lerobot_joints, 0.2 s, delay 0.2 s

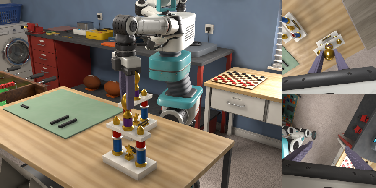R joints 105 6 67 127 65 97 43, 138 -507 1093, 0 0 -100, 0 -100 0, 128. L joints 62 133 -73 53 -72 98 -26, -68 772 1105, 0 0 -100, -76 65 0, 39. Torso joints 395. Base. Camera -508 1646 1506, 38 -85 -35, -92 -40 -1
{"right_j1.pos": 105.2, "right_j2.pos": 6.0, "right_j3.pos": 67.4, "right_j4.pos": 126.7, "right_j5.pos": 65.3, "right_j6.pos": 97.0, "right_j7.pos": 42.8, "right_grip.pos": 100, "left_j1.pos": 62.1, "left_j2.pos": 133.3, "left_j3.pos": -73.2, "left_j4.pos": 53.5, "left_j5.pos": -72.4, "left_j6.pos": 97.6, "left_j7.pos": -26.2, "left_grip.pos": 31, "t1.pos": 395.1, "forward.pos": 0.0, "left.pos": 0.0, "turn_left.pos": 0.0}

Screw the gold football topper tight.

{"right_j1.pos": 105.1, "right_j2.pos": 6.0, "right_j3.pos": 67.5, "right_j4.pos": 126.8, "right_j5.pos": 65.4, "right_j6.pos": 96.9, "right_j7.pos": 42.7, "right_grip.pos": 100, "left_j1.pos": 64.5, "left_j2.pos": 132.5, "left_j3.pos": -71.6, "left_j4.pos": 52.9, "left_j5.pos": -75.7, "left_j6.pos": 99.3, "left_j7.pos": -77.2, "left_grip.pos": 1, "t1.pos": 395.9, "forward.pos": 0.0, "left.pos": 0.0, "turn_left.pos": 0.0}
